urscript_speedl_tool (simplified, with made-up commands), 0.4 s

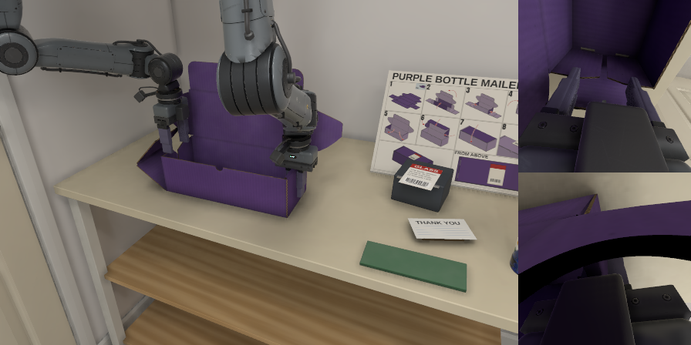R 78 528 879, 1 100 0, 91 0 -41, 14. L -247 450 1025, 0 100 1, -42 0 -91, 68. Base. Camera 567, -2 47 88, 100 3 0

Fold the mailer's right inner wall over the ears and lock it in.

right: speedl(in_tool([0.001, 0.001, 0.013, 0.00, 0.00, 0.00]), a=5)
right: rq_move(223)
left: speedl(in_tool([0.000, 0.000, 0.000, 0.00, 0.00, 0.00]), a=5)
left: rq_move(71)
set_base([0.000, 0.000, 0.000])
